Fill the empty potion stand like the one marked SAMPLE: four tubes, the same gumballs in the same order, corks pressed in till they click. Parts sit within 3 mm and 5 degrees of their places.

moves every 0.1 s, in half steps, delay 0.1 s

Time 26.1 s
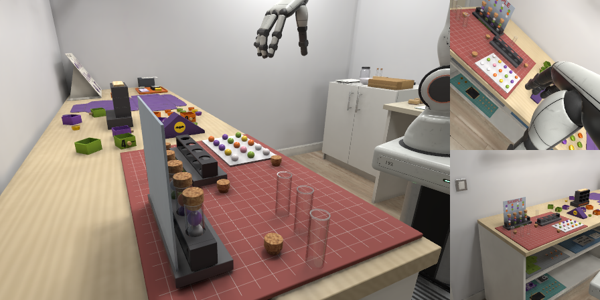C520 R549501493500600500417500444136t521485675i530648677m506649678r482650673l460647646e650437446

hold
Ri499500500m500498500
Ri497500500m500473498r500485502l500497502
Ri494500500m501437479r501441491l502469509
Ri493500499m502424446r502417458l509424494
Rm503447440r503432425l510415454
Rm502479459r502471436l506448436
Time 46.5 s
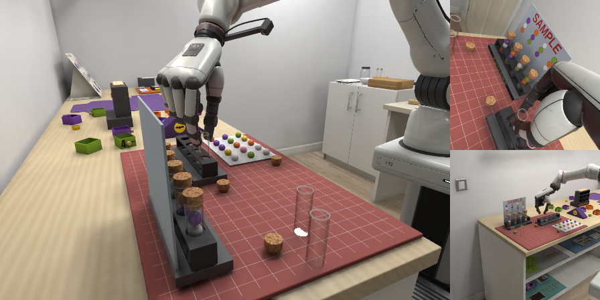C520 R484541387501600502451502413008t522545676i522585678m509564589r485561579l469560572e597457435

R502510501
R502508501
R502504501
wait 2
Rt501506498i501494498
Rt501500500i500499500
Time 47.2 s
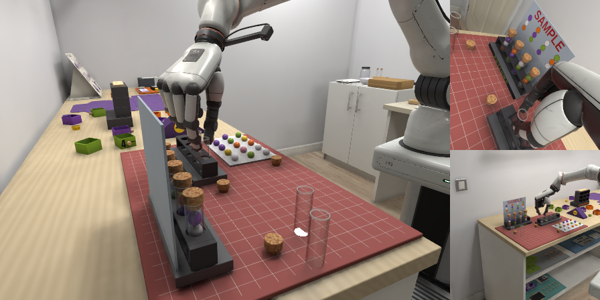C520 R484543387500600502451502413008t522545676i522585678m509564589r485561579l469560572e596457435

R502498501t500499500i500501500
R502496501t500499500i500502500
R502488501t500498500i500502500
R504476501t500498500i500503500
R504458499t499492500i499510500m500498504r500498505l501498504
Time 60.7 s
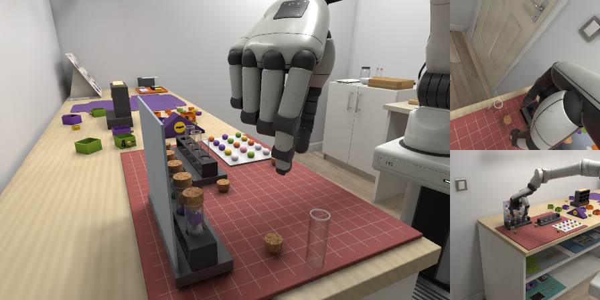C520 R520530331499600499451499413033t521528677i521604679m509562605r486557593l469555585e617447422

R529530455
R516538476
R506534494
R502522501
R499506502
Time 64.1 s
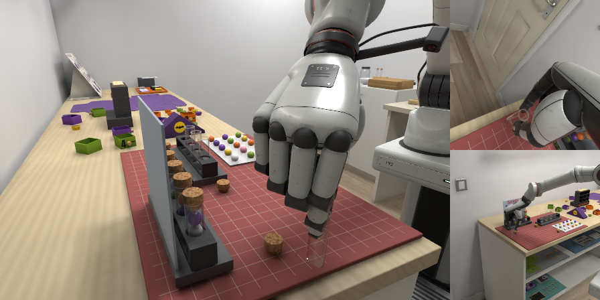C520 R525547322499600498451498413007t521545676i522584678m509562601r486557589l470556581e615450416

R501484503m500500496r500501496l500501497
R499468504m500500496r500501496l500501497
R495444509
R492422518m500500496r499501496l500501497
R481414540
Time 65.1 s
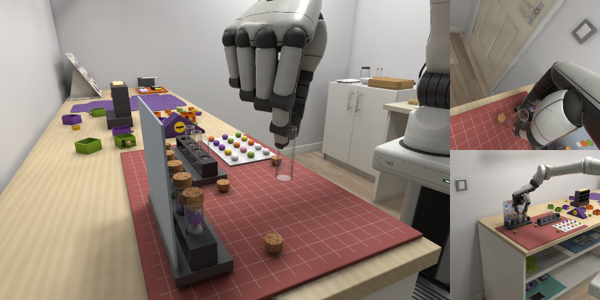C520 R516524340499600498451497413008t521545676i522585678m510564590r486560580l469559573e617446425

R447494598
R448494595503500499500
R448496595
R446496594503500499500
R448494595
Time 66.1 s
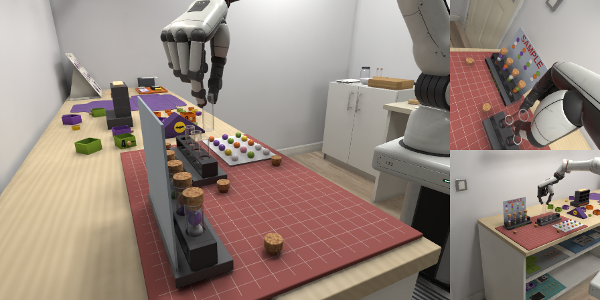C520 R486521393500600500451500413008t521545676i522585678m510564589r486560579l469559573e601453438

R448496595
R450504589
R458524577
R469544555
R484550530502500501500
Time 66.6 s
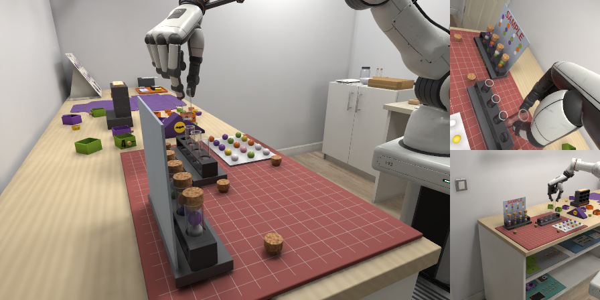C520 R472523417500600500451500413008t521545676i522585678m510564589r486560579l469559573e588464446

R494544513
R501530503
R504518501
R503506499
hold
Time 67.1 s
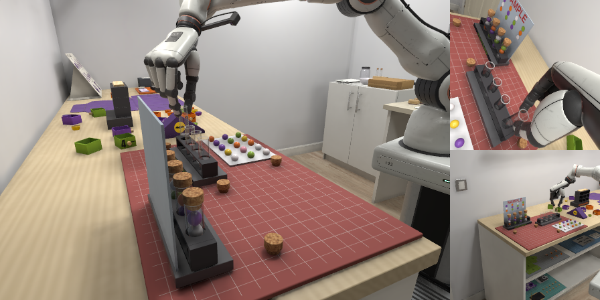C520 R470533422500600501451501413008t521545676i522585678m510564589r486560579l469559573e585467448

R503498499
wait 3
R504498499
R505498497
hold
hold
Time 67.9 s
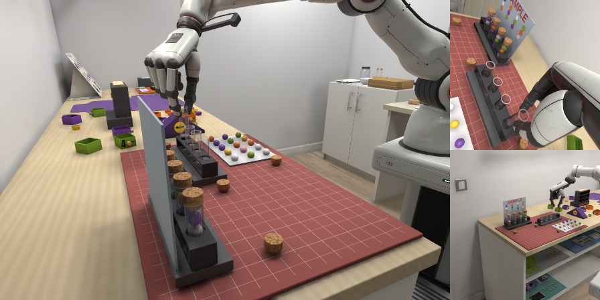C520 R470534421500600501451501413008t521545676i522585678m510564589r486560579l469559573e585466448

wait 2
R503502499
R503506499
R502508501
R502508501
R504510501
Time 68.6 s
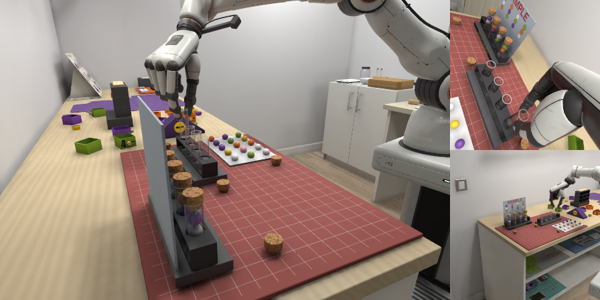C520 R470535421500600501451501413008t521545676i522585678m510564589r486560579l469559573e585467448

R504510499
R503508499
R502508501
R502510501
R502508501
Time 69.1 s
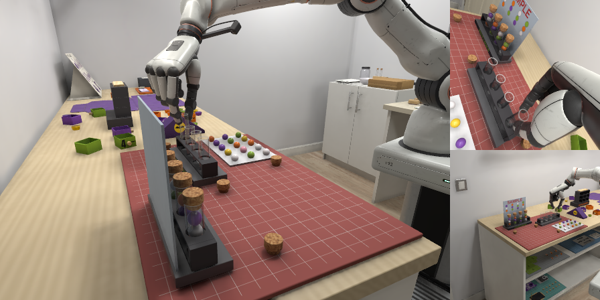C520 R470538421500600501451501413008t521545676i522585678m510564589r486560579l469559573e585467448

R503508499
R503510499
R503510499
R502510501
R504510501
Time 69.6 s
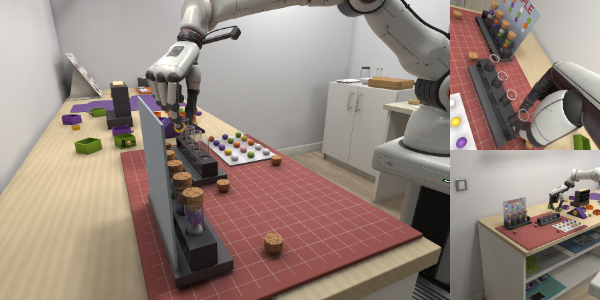C520 R470541421500600501451501413008t521545676i522585678m510564589r486560579l469559573e585467448

R504506501
R503500499
hold
hold
hold
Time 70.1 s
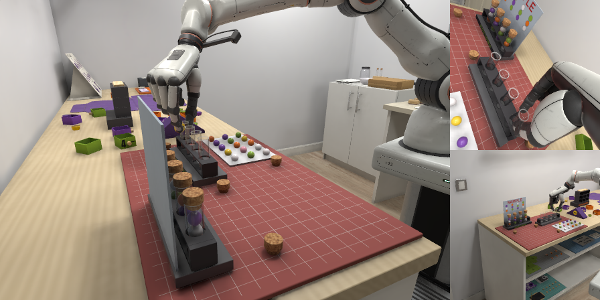C520 R470543421500600501451501413008t521545676i522585678m510564589r486560579l469559573e585467448

Rt501506499i501494499
R502496501t501500500i500499500
Rt500499500i500501500
R502496501t500499500i500501500
R503488499t500498500i500502500
R504476499t500497500i500503500
R506460500t500492500i499510500m500499506r500500504l501498503
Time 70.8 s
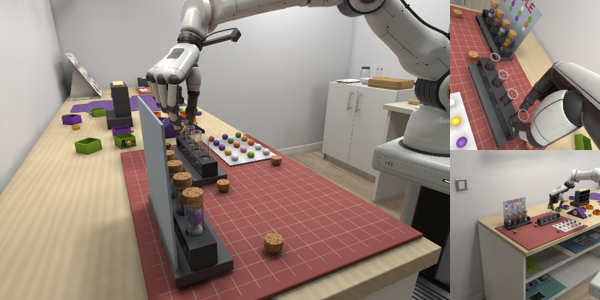C520 R470542421500600501451501413012t521542677i522587678m510564589r486560579l469559573e585467448

R511452497t500491500i499512500r500498505l501497505
R531460489m500496507r500496506l501497508
R552474481m499499508r500498507
R574490474498500499500m499500507r500499506l500500504
R590504469497500501500m499502505r500501505l500500503
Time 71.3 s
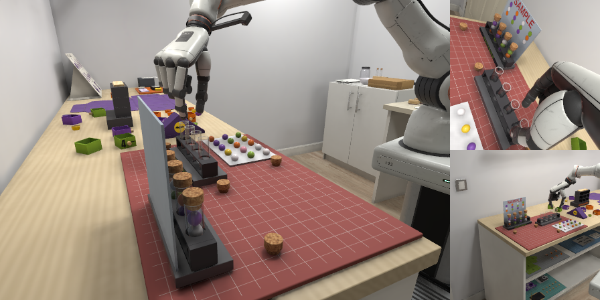C520 R478533418500600501451501413026t521533677i521600678m509561600r486557588l470556581e592460447

R592520469497500501500m500500503r500500503
R588534470m500501503r500500503l501500502
R569550476498500499500
R549560485
R527556494m500500501
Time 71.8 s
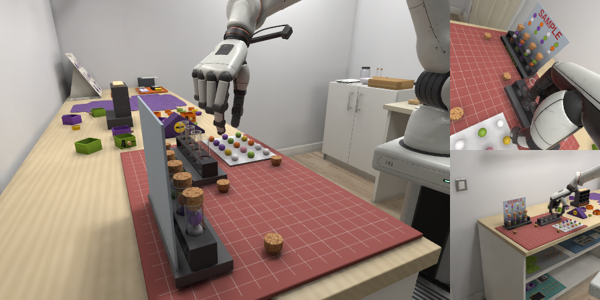C520 R500542410498600499451498413028t521532677i521600678m509562605r486557594l470556584e611447444

R514548496499498497500
R507532498
R504520499
R502506501
hold
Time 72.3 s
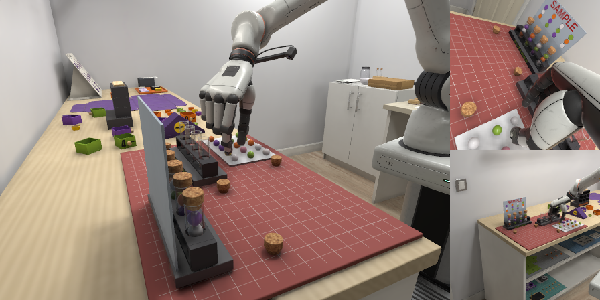C520 R502552409499600498451498413027t521532677i521600678m509562605r486557594l470556584e610447444

hold
hold
R502506501t500505500i500494500
R501514503
R501522503t500505500i500494500
R499524502t500504500i500494500
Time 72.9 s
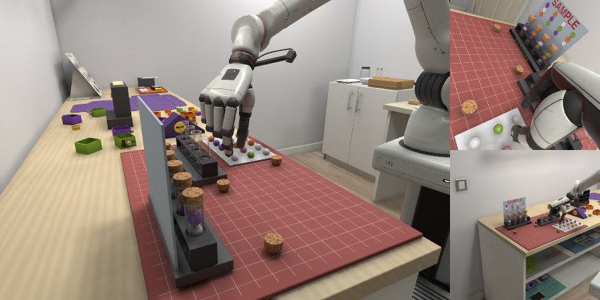C520 R502555410499600498451498413021t522537677i522595678m509562605r486557594l470556584e609448444

R502520501t500504500i500494500
R502512501t500504500i500494500
R502502501499500502500t499505500i500494500
Rt500505500i501494500
R502498501t500505500i501493500
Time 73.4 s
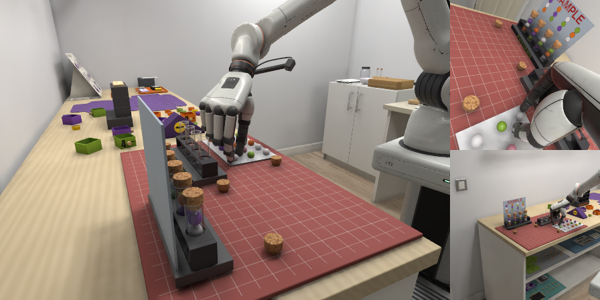C520 R502559410499600498451498413010t521543677i522586679m509562606r486557594l470556584e607449444

Rt500505500i501493500
Rt500505500i500499499
Rt500505500
Rt500503499i501492498m500500499
R502498501t500505498i501488498m500500497r500500497l500500498
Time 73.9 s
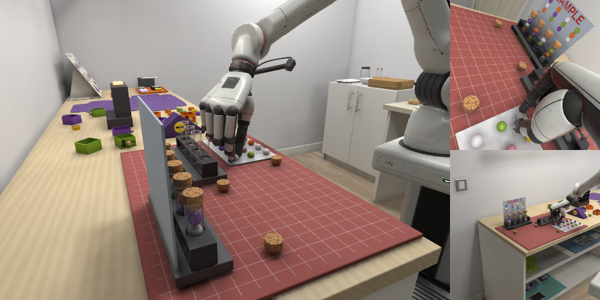C520 R502559410499600498451498413003t521549677i523584678m509562606r486557594l470556584e608449444

Rt501509497i502484496m500499495r500500496l500500496
Rt501510497i502486496m500500495r500500496l501501496
R503498503m500500495r500500496l501501496
R503488503m500500496r500500496l501501497
R502472501i502488496m500500496r500501496l500501497
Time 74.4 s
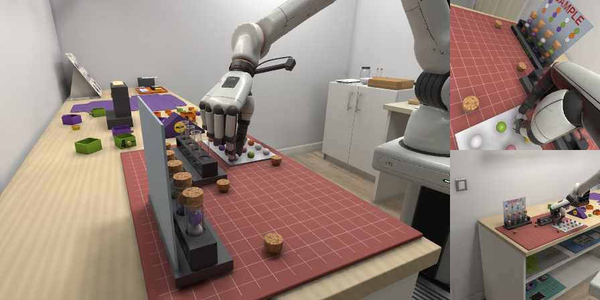C520 R502558410499600498451498413002t521548677i523581679m509562599r486557588l470557579e608449444

R497446495m500500496r500501496l500501497
R492426487m500500496r499501496l500501497
R480416470m500500496r499501496l500501497
R469418454m500500496l500501497
R459436440i502490497m500501497r500502498
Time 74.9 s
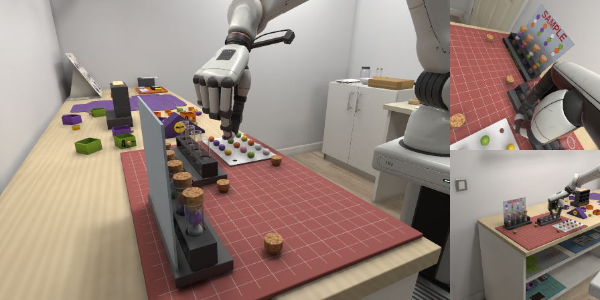C520 R498541405499600498451498413003t521547677i523580679m509562592r486558582l469559574e611447443

R452454434
R455470439m500502498r500502499
R461480447
R475502462
R486522479
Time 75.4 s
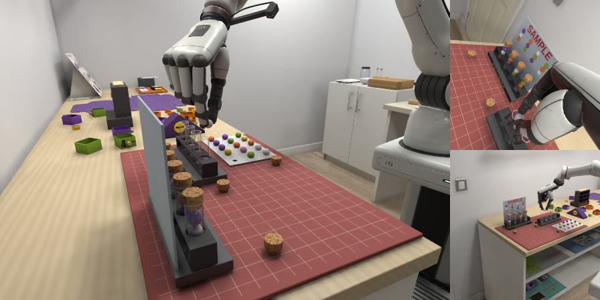C520 R486532389500600499452499413004t521548677i523580679m509565589r486560580l469559573e601453438

R494524492
R499518497
hold
hold
R504498501
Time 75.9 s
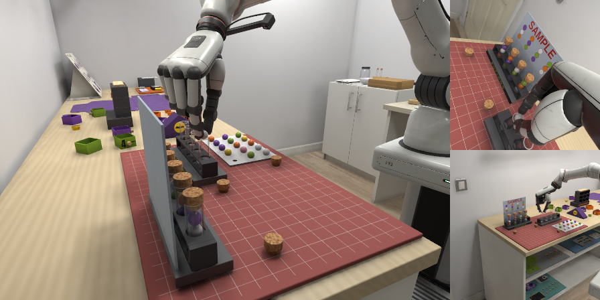C520 R485536387499600498452498413004t521547677i523580679m509565589r486560580l469559572e598455436

hold
Rt501509498i501492498
R500500500t500503499i500497499
R499502497t500499500i500501500
Rt500498500
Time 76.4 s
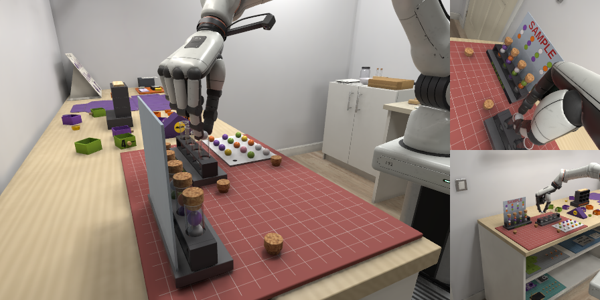C520 R485537387499600498451498413005t521547677i523581679m509565589r486560580l469559572e598455436

Rt500498500i500502500
Rt500498500i500502500
R504496501t500495500i499507500m500499502r500499502l500499502
R503484503t500491500i498512499m500501505r500498506l500499504
R505470510t500487500i498516499m500499507r500499505l500498504
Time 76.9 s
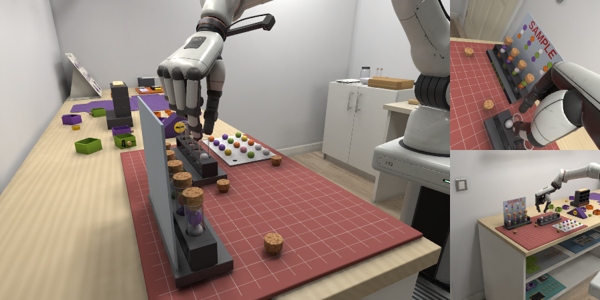C520 R485537387499600498451498413012t521542677i523586679m509564590r486560581l469559574e598455436

R513468525m500498511r500498509l501498507
R520476542t501497500l501498506
R529498564m499500503r500499506l500501504
R534516583m499500503r500500503l500500502
R539526593l501500502
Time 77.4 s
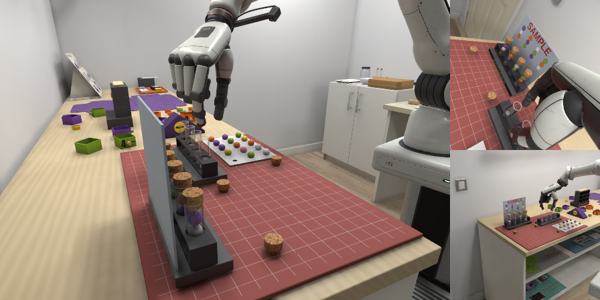C520 R490532398498600498451497413028t522532677i521601678m509562601r486557592l469557582e604451440

R542528598m500500503
R542528596m500500502l501499501
R541528593i500499500m500500502l500499501
R536534583
R529542571
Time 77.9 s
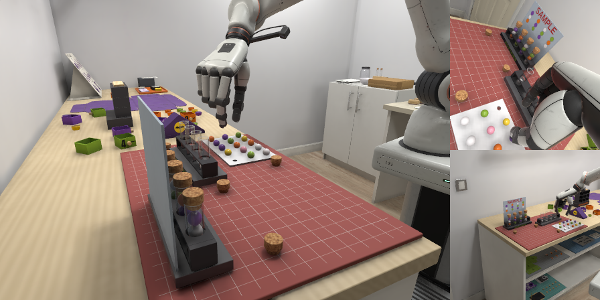C520 R500540424498600497451496413027t522533677i521601678m509561605r486557594l470555584e612446448

R520546547
R511546525
R505534510
R503522503
hold
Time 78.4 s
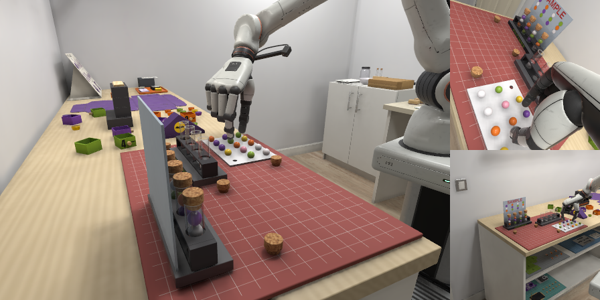C520 R504551433499600498451497413027t522533677i521601678m509561605r486557594l470555584e611447451

hold
R502498501
hold
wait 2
R502504501t500506500i500494500
R502512501
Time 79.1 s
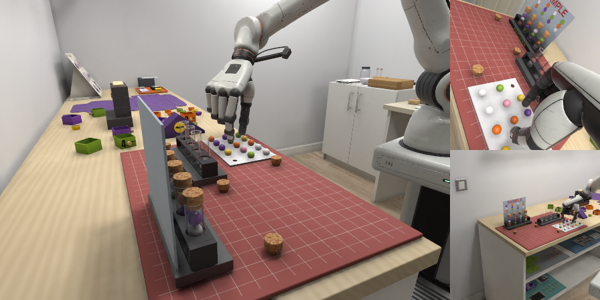C520 R504552433499600498451498413027t522533677i521601678m509561605r486557594l470555584e611447451

R502522501t500506500i500494500
R502524501t500505500i500494500
R500520500t500505500i500494500
R500512500t499505500i500494500
Rt499505500i500494500
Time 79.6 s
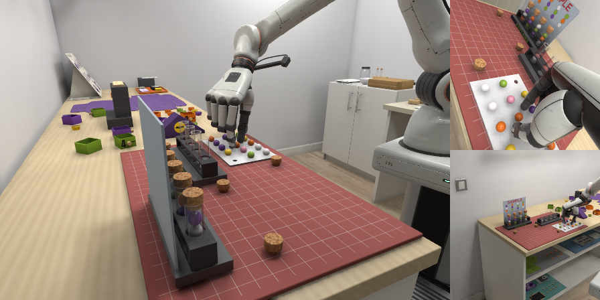C520 R504558433499600498451498413012t522543677i522591678m509562605r486557594l470555584e609448452

Rt499505500i500494500
Rt500506500i501493500
Rt500506500i501493500
Rt500501499i500497499
Rt501504498i501494498m500500499l501500499
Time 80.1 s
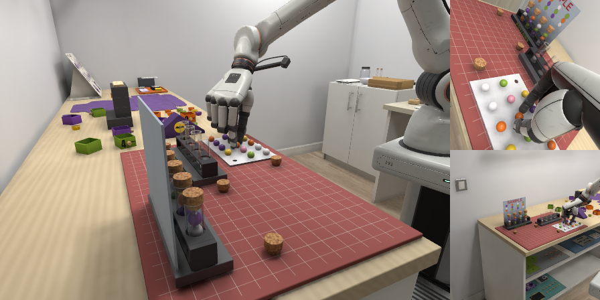C520 R504558433499600498451498413003t521549678i523583679m509562605r486557594l470555584e608448452

Rt501509497i501491497m500500496r500500496l501501497
Rt501512497i501490497m500499495l501501496
Rm500500495r500500496l501501496
Rt501511497i502490497m500500495r500500496l501501496
R503496499m500500496r500500496
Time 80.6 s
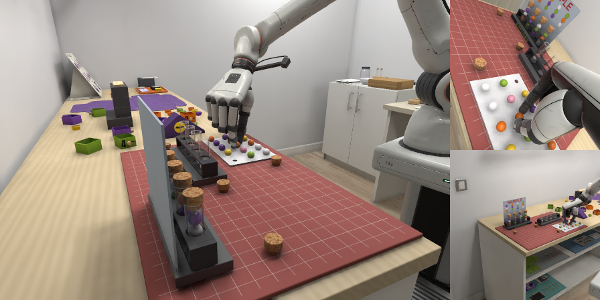C520 R504559433499600498451498413001t521549677i522582678m509562600r486557589l470556580e608448452

R503486499m500500496r499501496l500501497
R501470496m500500496r499501496l500500497
R495446484m500500496r500501496l500501497
R486430466m500500496r500501496l500501497
R476434438m500500496
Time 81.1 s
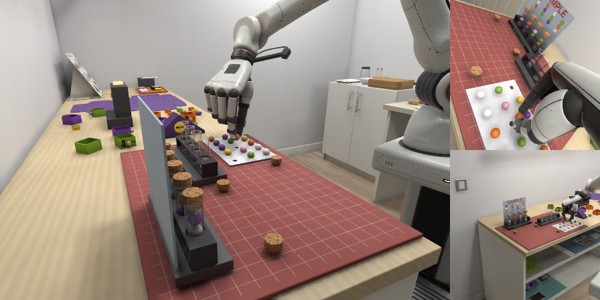C520 R503550431499600498451497413001t521549677i523582678m509562594r486558583l470558575e610447451

R469448416m500501497r499502498l500501498
R464458404
R463458402
R464460404m500501499r500502499
R465462408
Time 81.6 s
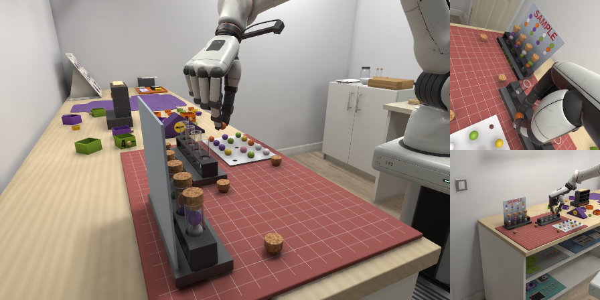C520 R493537407500600499451499413002t521549677i523582678m509563590r486560580l469559572e607449444

R468468418
R472478432
R481498450
R488520471
R494524485
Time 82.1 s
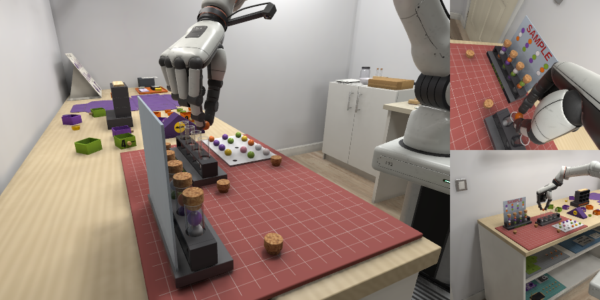C520 R486533388500600499452499413002t521549677i523582678m509564589r486561579l469559572e600454437

R499518496
R501508503
hold
hold
hold
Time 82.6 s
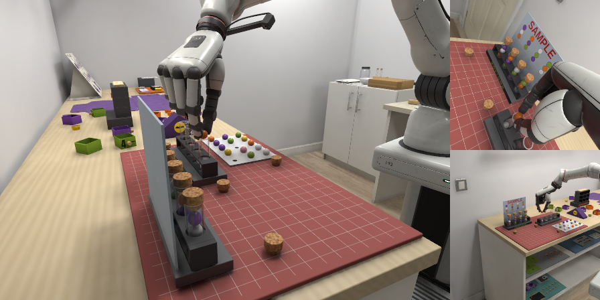C520 R485536387499600498451498413002t521549677i523582678m509564589r486561579l469559572e598455436

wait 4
R501500503t501505499i500495499
R501502503t501500500i500499500
Rt500499500i500501500
Rt500498500i500501500
Rt500498500i500502500
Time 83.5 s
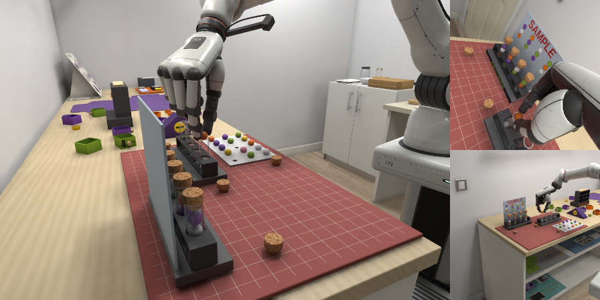C520 R485537387499600498451498413005t521547677i523583679m509564589r486561579l469559572e598455436

R502496501t500498500i500503500
R504484501t500493499i499509499m500497504r500498505l501498504
R507470504t500488499i499513499m500499505l500498505
R520470517500502500500t500488500i499513500m500499511r500497509l501498508
R534482530i499508500r500499506l501498506
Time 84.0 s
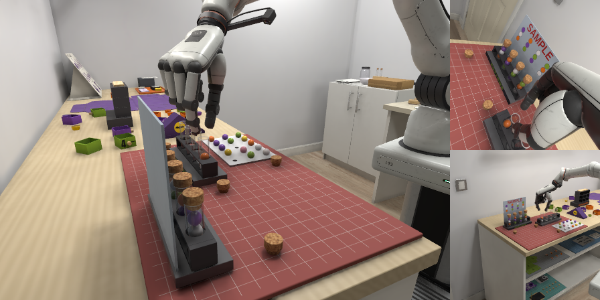C520 R485533388499600498451498413020t521538676i522595678m509562594r486559584l469557576e599454437

R551504548m500500504r500500505l500500504
R565524564m500500503r500500503l500500502
R573534572m500500503r500500503l500500503
R572536570
R565542564m499500503r500499502
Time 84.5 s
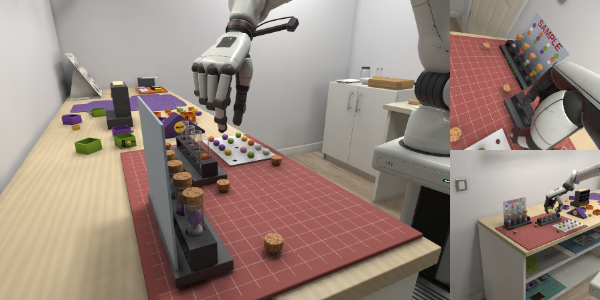C520 R501537403498600497450497413028t521532677i521600678m509562603r486558592l469556583e613446442

R558546555
R538550538
R522550522
R510538508
R504522501
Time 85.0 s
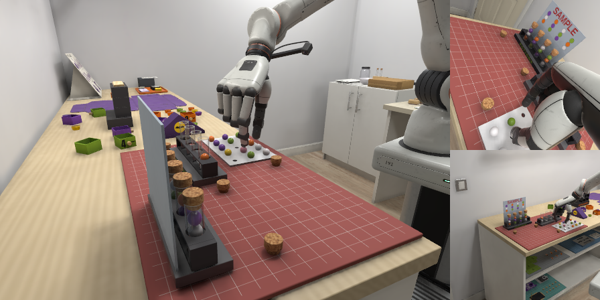C520 R512551414499600498451497413028t521532677i522601678m509562605r486557594l469556584e620443446

R502508501
hold
hold
R500506500t500503500i500497500
R500514500t500505500i500495500
R502522501t500505500i500495500
